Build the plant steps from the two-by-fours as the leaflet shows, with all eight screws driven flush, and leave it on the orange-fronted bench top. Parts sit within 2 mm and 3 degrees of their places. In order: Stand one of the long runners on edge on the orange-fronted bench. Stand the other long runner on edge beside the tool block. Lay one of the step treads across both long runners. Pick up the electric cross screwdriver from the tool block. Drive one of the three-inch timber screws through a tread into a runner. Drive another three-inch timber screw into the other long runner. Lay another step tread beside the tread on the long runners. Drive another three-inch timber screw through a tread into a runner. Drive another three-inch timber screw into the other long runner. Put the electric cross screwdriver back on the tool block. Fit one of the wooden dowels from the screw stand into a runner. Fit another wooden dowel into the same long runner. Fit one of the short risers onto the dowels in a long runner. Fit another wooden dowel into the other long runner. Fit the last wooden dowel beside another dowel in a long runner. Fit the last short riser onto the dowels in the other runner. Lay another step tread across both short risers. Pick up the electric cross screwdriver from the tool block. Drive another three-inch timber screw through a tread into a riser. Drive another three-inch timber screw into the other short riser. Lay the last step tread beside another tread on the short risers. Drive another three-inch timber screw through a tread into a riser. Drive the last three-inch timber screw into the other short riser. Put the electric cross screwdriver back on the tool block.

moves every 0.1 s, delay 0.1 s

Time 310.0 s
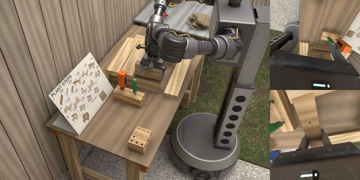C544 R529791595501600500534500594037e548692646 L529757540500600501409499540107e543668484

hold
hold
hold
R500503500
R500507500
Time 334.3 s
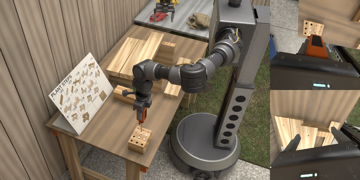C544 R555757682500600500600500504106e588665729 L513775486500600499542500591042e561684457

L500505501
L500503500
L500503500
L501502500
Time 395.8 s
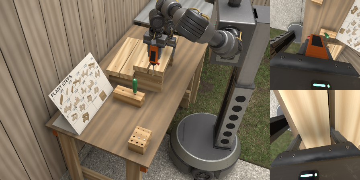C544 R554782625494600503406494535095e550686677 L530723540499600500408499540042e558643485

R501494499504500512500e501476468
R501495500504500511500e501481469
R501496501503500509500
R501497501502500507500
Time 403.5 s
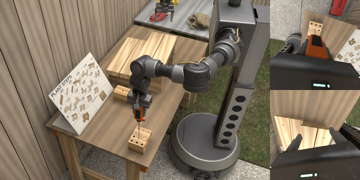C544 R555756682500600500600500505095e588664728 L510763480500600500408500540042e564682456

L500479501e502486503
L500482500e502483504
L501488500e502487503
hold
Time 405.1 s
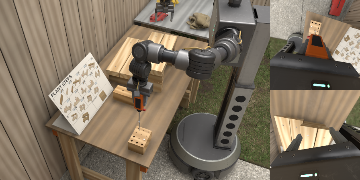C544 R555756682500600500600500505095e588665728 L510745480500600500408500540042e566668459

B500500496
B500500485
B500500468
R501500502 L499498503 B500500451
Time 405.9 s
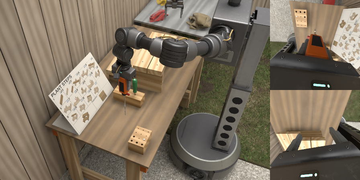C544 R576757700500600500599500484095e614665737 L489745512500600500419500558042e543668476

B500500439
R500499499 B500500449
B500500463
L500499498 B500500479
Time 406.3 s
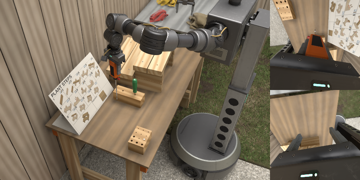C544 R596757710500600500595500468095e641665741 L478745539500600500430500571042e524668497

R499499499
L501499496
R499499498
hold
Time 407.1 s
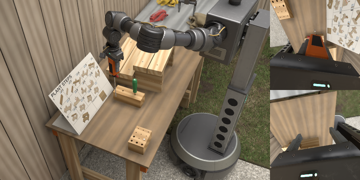C544 R598757711500600500594500465095e646665741 L477745543500600500431500573042e520668501

hold
hold
hold
L502481503
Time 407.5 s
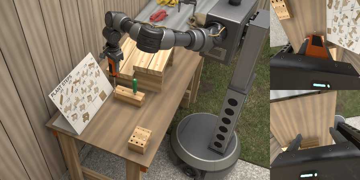C544 R598756711500600500594500465095e646665741 L477745542500600500431500573042e520668501

L504463507
L509448521
L517448535e511455526
L525459552e507462531
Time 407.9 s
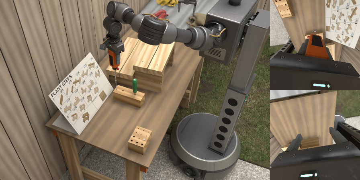C544 R598756711500600500594500465095e646665741 L479732547500600500431500573042e523660504

L529473562e501472534
L531486567e497480537
L531491568e500477543
L532493568e501478547
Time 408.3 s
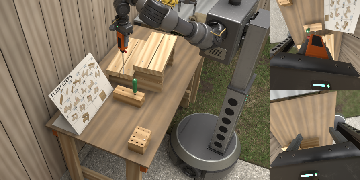C544 R598757711500600500594500465095e646665741 L490722570500600500431500573042e524648517

L533492569e501481550
L535492569e500486550
L536492569e502488552
L539492566e505490551
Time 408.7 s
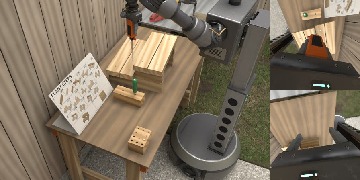C544 R598756711500600500594500465095e646665741 L503719596500600499431500573042e525640536

L543492563e508491551
L549492559e511492548
L552492555e513492547
L555492553e516492547
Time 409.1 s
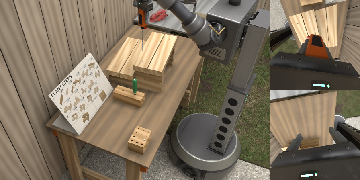C544 R598757711500600500594500465095e646665741 L520716620500600499431500573042e528636555

L556492553e520493548
L557492552e524495549
L557493552e528496550
L555494550e530498549
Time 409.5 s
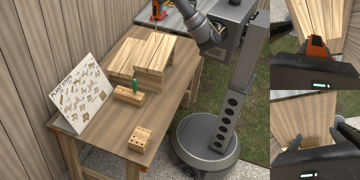C544 R598757711500600500594500465095e646665741 L541714639500600500431500573042e536633574

L553497547e531501548
L546506541e526506543
L536515533
L522523520
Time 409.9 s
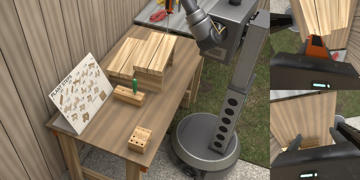C544 R598756711500600500594500465095e646665741 L561714657500600499431500573042e548633592

L510525509
L502517501
hold
L500499499
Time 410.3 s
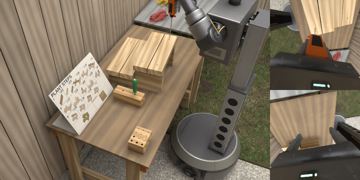C544 R598757711500600500594500465095e646665741 L565723660500600500431500573042e548639600

hold
L501499500
L499504500
L498512499
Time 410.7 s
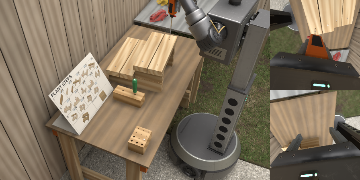C544 R598756711500600500594500465095e646665741 L565722660500600500431500573042e548639600

L498520499
L499523499
L500522500
L501518500
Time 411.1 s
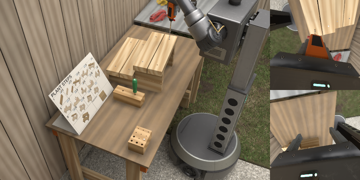C544 R598756711500600500594500465095e646665741 L565730660500600500431500573042e545643602

L501513500
L500509499
L500505499
hold
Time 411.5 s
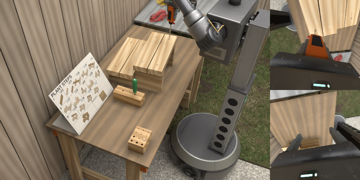C544 R598756711500600500594500465095e646665741 L565735660500600500431500573042e543646604

hold
hold
hold
hold
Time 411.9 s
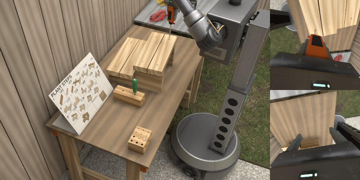C544 R598756711500600500594500465095e646665741 L565735660500600500431500572042e543647604

hold
hold
hold
hold
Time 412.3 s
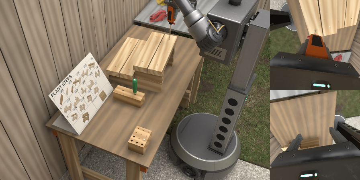C544 R598756711500600500594500465095e646665741 L565735660500600500431500572042e543647604

hold
hold
hold
L500504500
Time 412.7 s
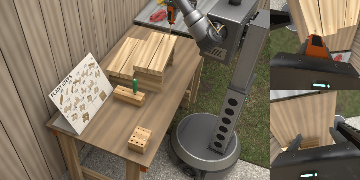C544 R598756711500600500594500465095e646665741 L565735660500600500431500572042e543647604

L500507500
L500509499
L500512499
L499514499
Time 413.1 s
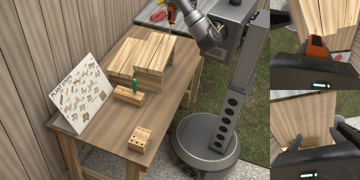C544 R598756711500600500594500465095e646665741 L565735660500600501431499572042e543647604

L499516500
hold
L499517500
hold
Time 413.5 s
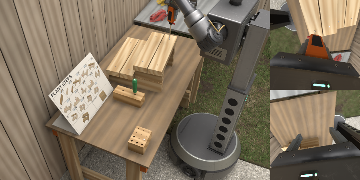C544 R598756711500600500594500465095e646665741 L565736660499600501431499572042e543647604

hold
L499517500
hold
hold
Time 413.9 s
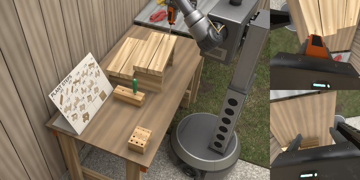C544 R598756711500600500594500465095e646665741 L565736660499600501430499572042e543647604

L499517501
hold
hold
L499517500
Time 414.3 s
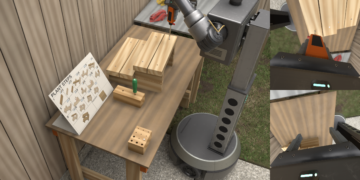C544 R598756711500600500594500465095e646665741 L565737660499600500430499572042e543648605

hold
L499517500
hold
L499517501
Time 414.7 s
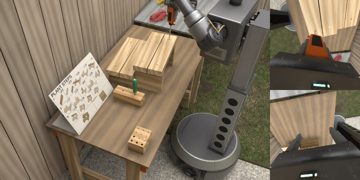C544 R598756711500600500594500465095e646665741 L565737660499600501430499572042e543648605

hold
L499517501
hold
hold
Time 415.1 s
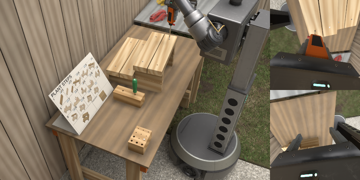C544 R598756711500600500594500465095e646665741 L565737660499600500430499572042e543648605

L499517500
hold
L499517500
L499517501
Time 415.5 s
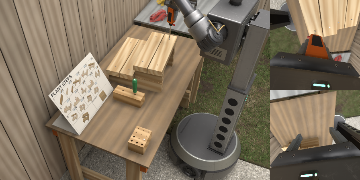C544 R598756711500600500594500465095e646665741 L565738660499600501430499572042e543648605

L499517501
hold
L499517500
L499517500
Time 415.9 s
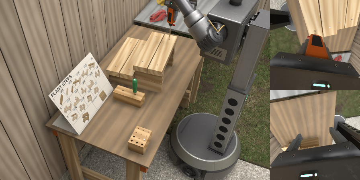C544 R598756711500600500594500465095e646665741 L565738660499600500430499571042e543649605

L499517500
L499517501
L499517501
L499518501
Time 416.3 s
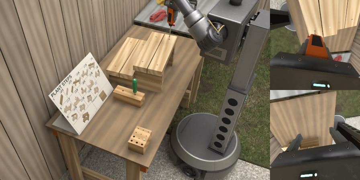C544 R598756711500600500594500465095e646665741 L565739660499600500430499571042e542649605

hold
hold
hold
L499517500
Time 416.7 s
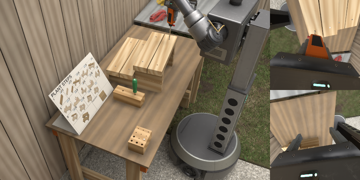C544 R599756711500600500594500465095e646665741 L565739660499600500430499571042e542649605

L499517500
hold
L499517501
L499517501
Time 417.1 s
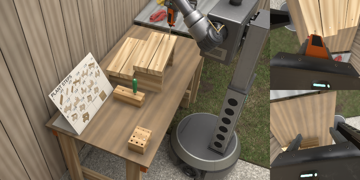C544 R598756711500600500594500465095e646665741 L565739660499600500430499571042e542649605

L499517501
L499517500
L499518500
hold
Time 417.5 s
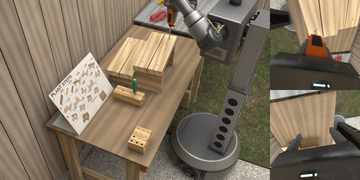C544 R599756711500600500594500465095e646665741 L565740660499600500430499571042e542650605

hold
L499517501
L499517501
L499517501
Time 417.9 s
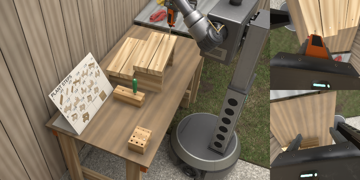C544 R598756711500600500594500465095e646665741 L565740660499600500430499571042e542650605

hold
L499518500
hold
hold
